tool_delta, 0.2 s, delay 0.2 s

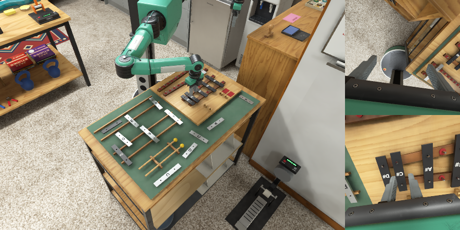R 124 964 1019, -1 100 0, 72 0 69, 26. L 408 744 1458, 0 100 0, -33 0 -94, 110. Base. Camera 1054, 0 76 65, 100 0 0

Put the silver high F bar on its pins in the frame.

R428578490499500499508 L501500501500500500500 B500500500
